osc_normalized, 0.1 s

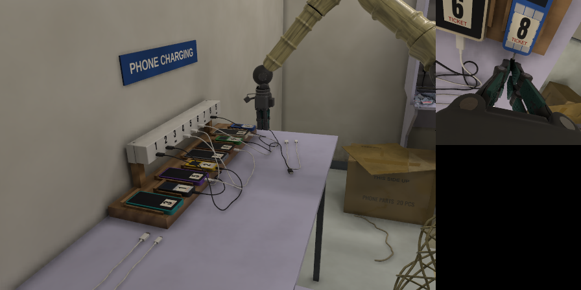R 595 -677 858, 0 1 -100, -47 -88 0, 7. Base. Camera 901 799 1356, -6 -93 -36, -100 8 -5

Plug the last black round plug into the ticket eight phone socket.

[0.025, -0.014, 0.001, 0.000, 0.000, 0.000, 1.00, 0.000, 0.000, 0.000]
